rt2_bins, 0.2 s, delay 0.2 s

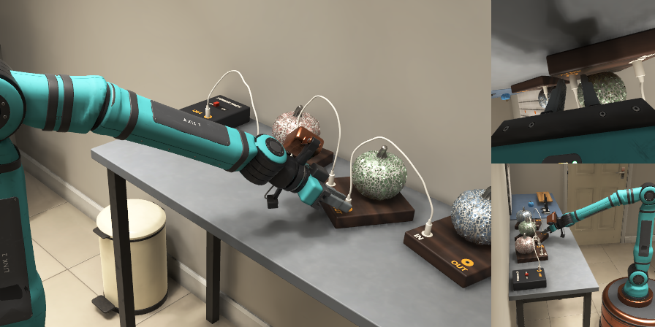R 683 -313 901, 67 -51 -54, 61 80 0, 28. Camera -341 -902 1624, 67 57 -48, 66 -75 3

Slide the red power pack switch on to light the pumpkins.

0 121 163 134 133 133 131 255
